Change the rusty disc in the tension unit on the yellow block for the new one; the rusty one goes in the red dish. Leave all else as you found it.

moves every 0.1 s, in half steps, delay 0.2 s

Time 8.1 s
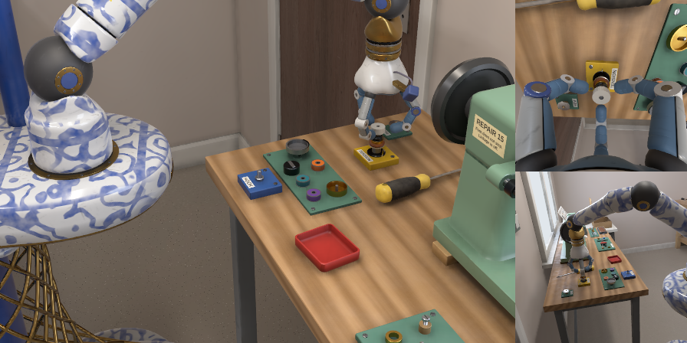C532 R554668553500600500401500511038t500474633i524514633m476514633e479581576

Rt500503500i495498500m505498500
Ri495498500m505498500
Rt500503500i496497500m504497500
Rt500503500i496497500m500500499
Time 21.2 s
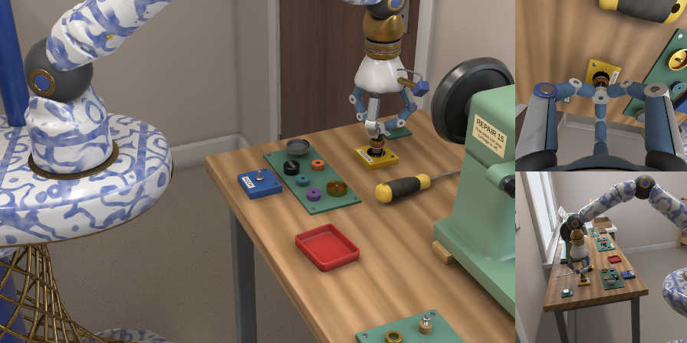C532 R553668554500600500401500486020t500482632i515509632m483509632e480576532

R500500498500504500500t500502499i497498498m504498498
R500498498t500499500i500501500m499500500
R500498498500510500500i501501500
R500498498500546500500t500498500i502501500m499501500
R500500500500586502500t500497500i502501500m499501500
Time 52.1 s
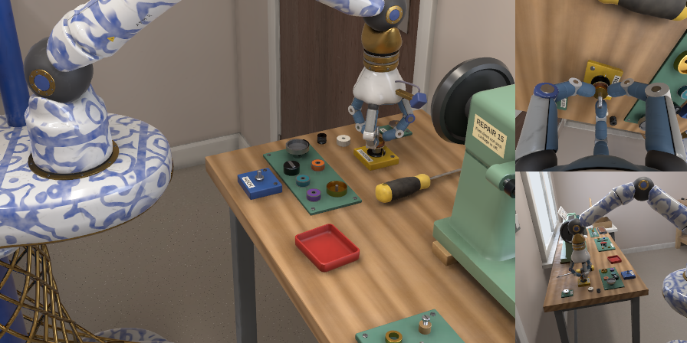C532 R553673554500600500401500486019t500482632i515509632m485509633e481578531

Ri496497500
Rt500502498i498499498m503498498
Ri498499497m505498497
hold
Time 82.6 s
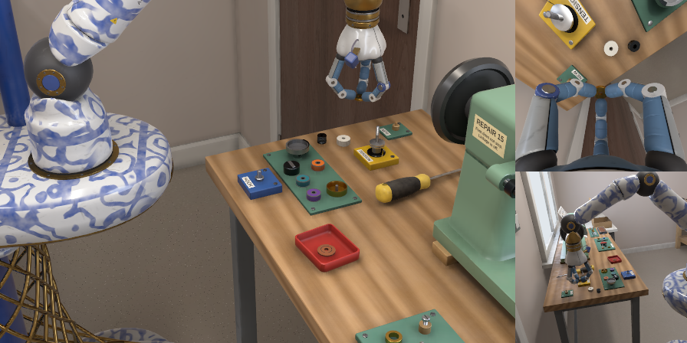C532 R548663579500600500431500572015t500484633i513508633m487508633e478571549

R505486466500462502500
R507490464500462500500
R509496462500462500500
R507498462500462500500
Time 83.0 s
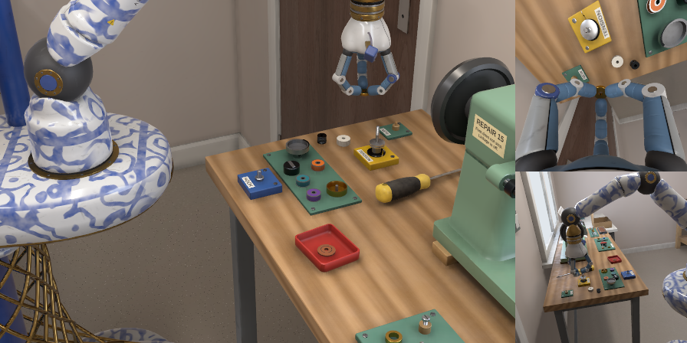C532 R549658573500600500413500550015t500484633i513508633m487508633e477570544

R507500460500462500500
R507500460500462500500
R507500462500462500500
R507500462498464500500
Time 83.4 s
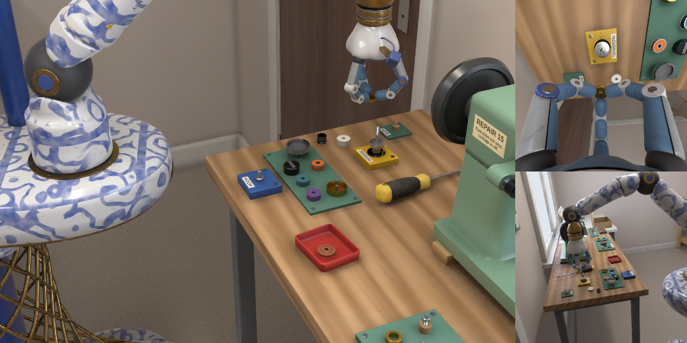C532 R551658564500600500403500523015t500484633i513508633m487508633e477571539

R507500464498466500500
R505500468500468500500
R504500480500480500500
hold
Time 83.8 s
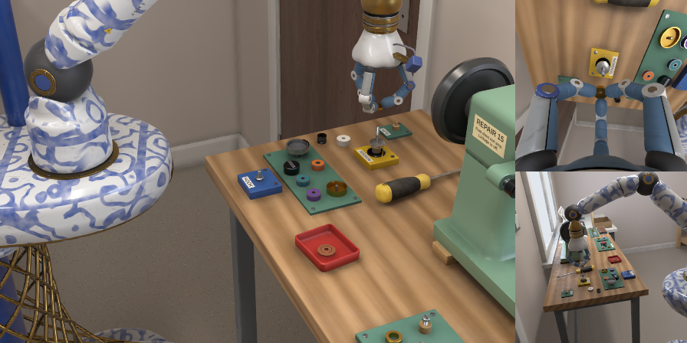C532 R553658556500600500400500495015t500484633i513508633m487508633e478572534

hold
hold
hold
hold
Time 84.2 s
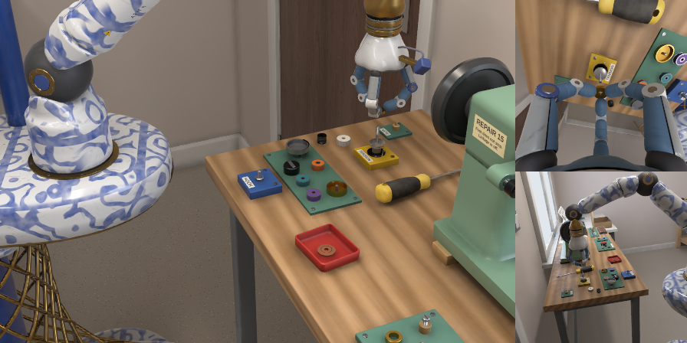C532 R553658554500600500401500486015t500484633i513508633m487508633e478573532

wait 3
R500502500
R500506502
R500518502
R500528500
R500528500
R500522500
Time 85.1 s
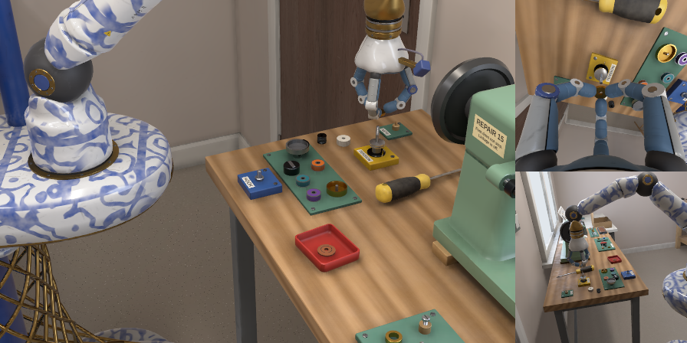C532 R553660554500600500401500487015t500484633i513508633m487508633e478573532

R500516500
R500512500
R500516500
R500520500
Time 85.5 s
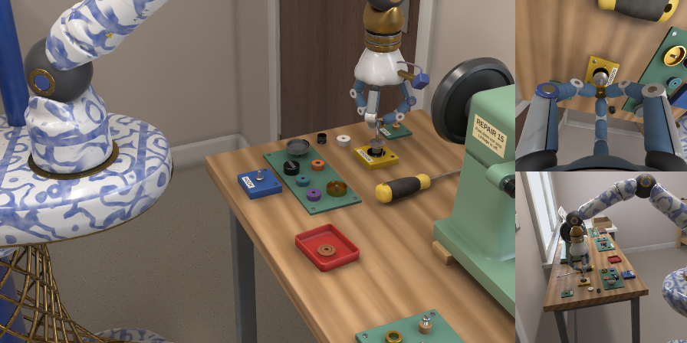C532 R553665554500600500401500487015t500484633i513508633m487508633e480575532

R500524500
R500526500
R500522500
R500518500
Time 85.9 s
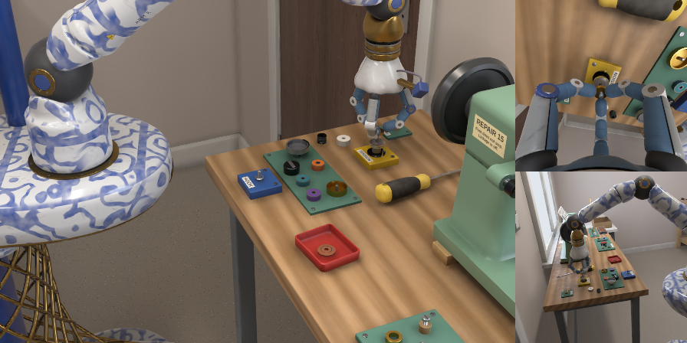C532 R553669554500600500401500487015t500484633i513508633m487508633e481577532

hold
hold
hold
hold
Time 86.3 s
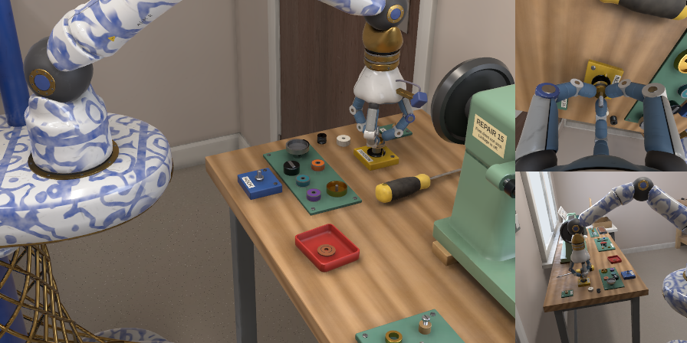C532 R553673554500600500401500487015t500484633i513508632m487508633e482578532

Rt500502499i498499499m502498498
R500500498500502500500t500500499i499500500m501500500
Rt500499500i501501500m499501500
R500500500t500498500i502501500m498501500
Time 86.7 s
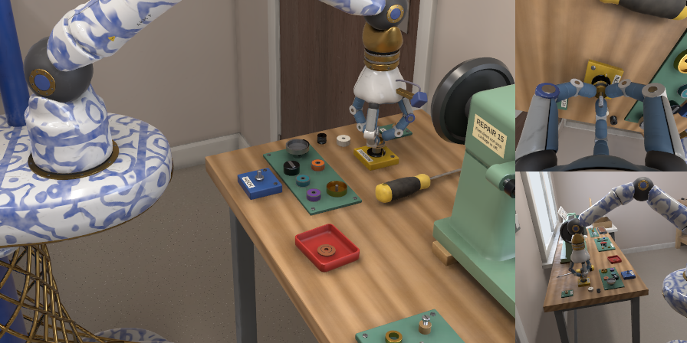C532 R553673554500600500401500487015t500484633i513508632m487508633e482578532

Rt500497500i503501500m497502500
R500496500t500494500i506503500m494503500
R500480500t500490500i509505500m491505500
R500462500t500492500
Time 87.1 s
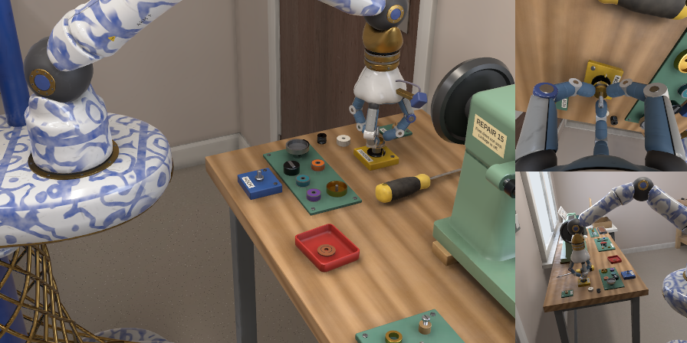C532 R553673554500600500401500488020t500481633i515509633m485509633e482578532

R498452500500502500500
R496452502500508500500
R490464508500520500500
R482478514500530500500
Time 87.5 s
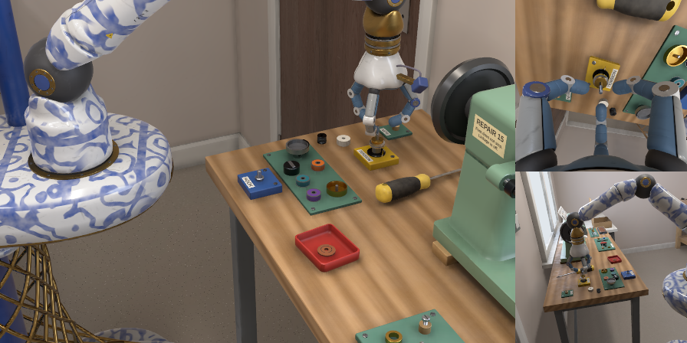C532 R553665554500600500401500489038t500473632i523513633m477513633e480575532

R476490518500534500500
R474496518500536500500
R472500521502536500500
R472500521502536500500
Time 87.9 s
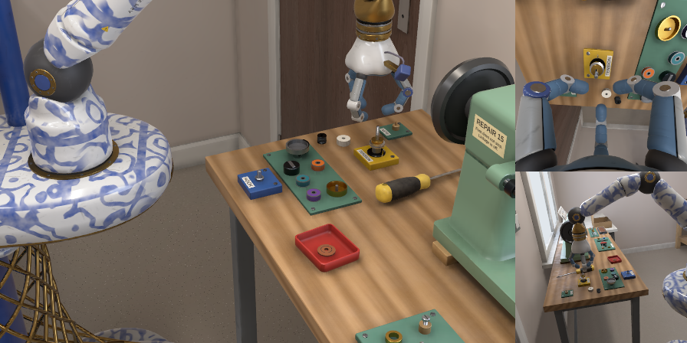C532 R549661557500600500401500511039t500472632i524513633m476514633e476571534

R472500521500536502500
R472500521500534502500
R472498521500534500500
R472500521500536500500
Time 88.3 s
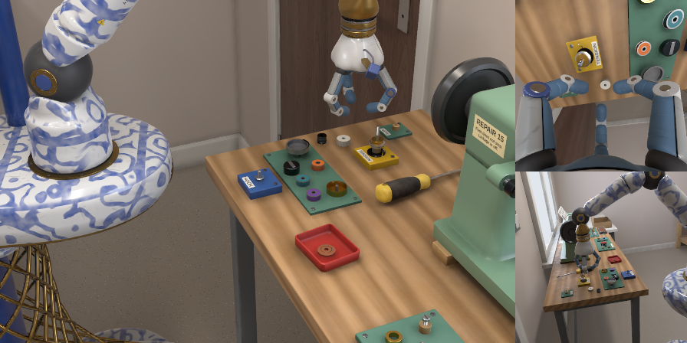C532 R543661562500600500407500538039t500472632i524513633m476514633e472567538

R472502523500536500500
R472504521500534502500
R474506518502534502500
R476510518502536500500
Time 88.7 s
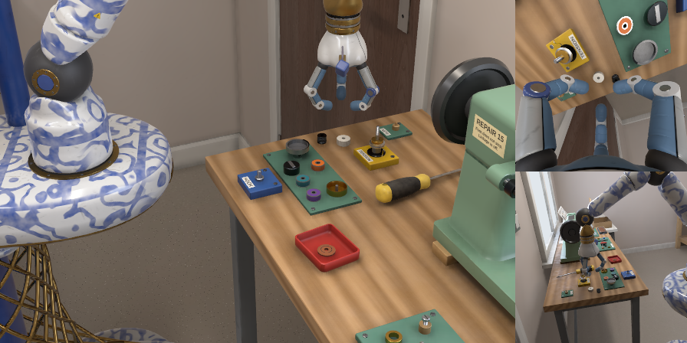C532 R537661566501600500421501561039t500472632i524513633m476514633e468563541

R478516516500536500500
R478522514500534500500
R484528512500532500500
R488534508500526500500
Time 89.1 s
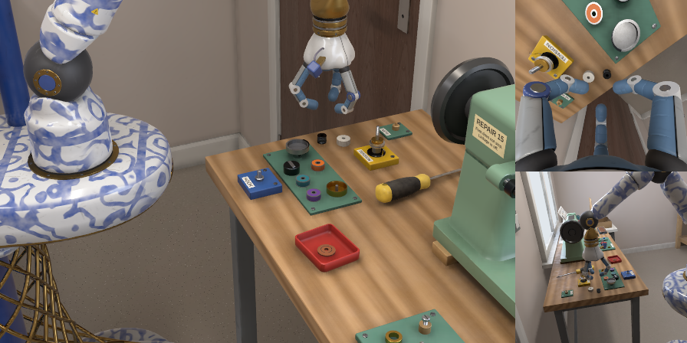C532 R532664570500600500440500580039t500472632i524513633m476514633e466561544

R494544506500514502500
R498550502
R498544500500500500500
R498530500
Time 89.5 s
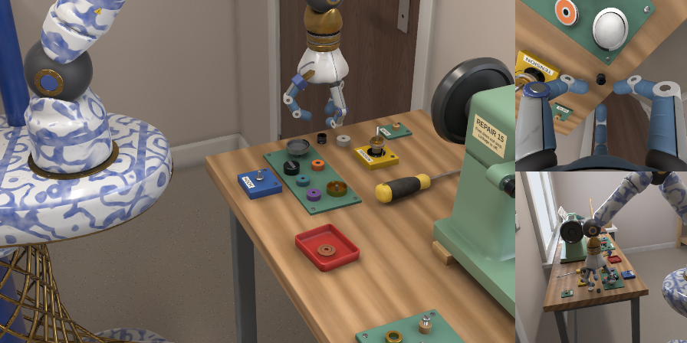C532 R530673572500600500453500588039t500472632i524513633m476514633e467562546

R500514500
hold
hold
hold
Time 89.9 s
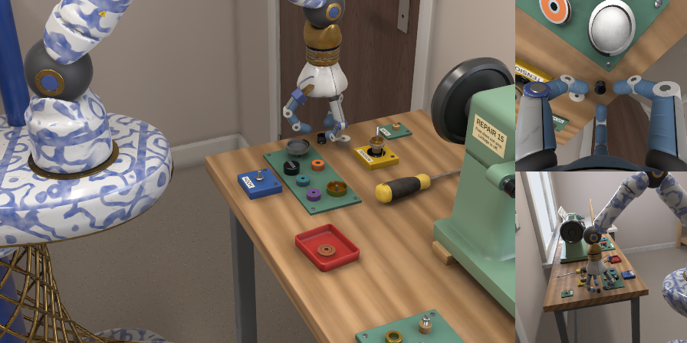C532 R529678572500600500453500588039t500472632i524513633m476514633e471565547

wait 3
R500510498t500506500i496498500m505497500
R500520498
R500520500t500506500i496498500
R500516500i496498500m505497500
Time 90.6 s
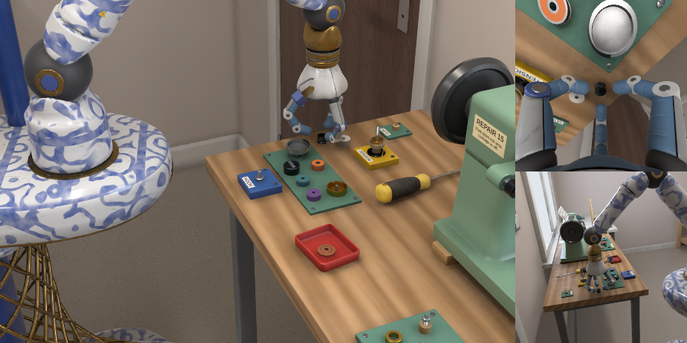C532 R529680571500600500453500588034t500475633i522513633m478513633e471565547

Rt500502500i496498500m505497500
Rt500503500i496497500
R498500500t500503500i496497500m505497500
Rt500504500i496497500m505497500
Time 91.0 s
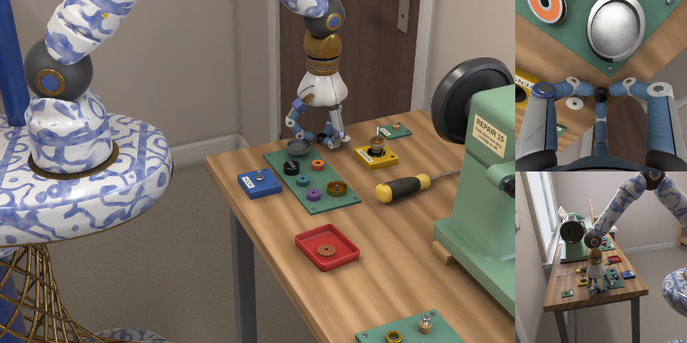C532 R530683571500600500453500588023t500479633i518510633m484509633e473566547

Rt500504500i495498500m505497500
Rt500504500i495498500m505497500
Rt500500499i498499498m502499498
Rt500502497i496497496m505497495
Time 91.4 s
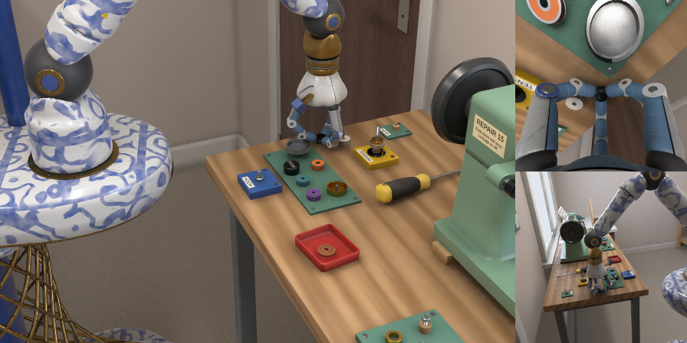C532 R529683571500600500453500588014t500483633i514508633m488507634e473566547

hold
Rm504498497
hold
R500496500
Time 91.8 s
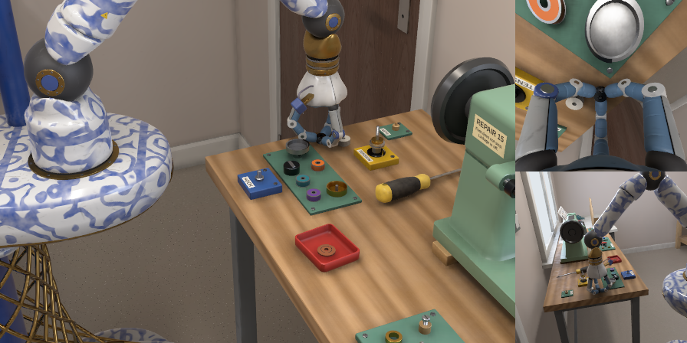C532 R529683571500600500453500588013t500483632i513507632m489506632e473566547

R500484500
R500468500t500502499
R500446500
R500432498
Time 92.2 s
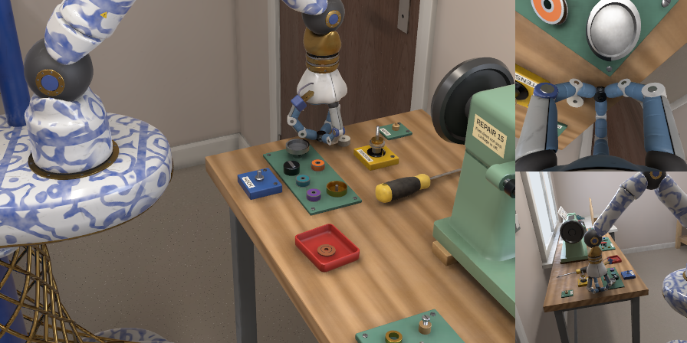C532 R529680571500600500453500588013t500483632i513507632m489506632e472566547

R504436496500492500500
R508448494500484500500
R512462492500474500500
R516468490500466500500
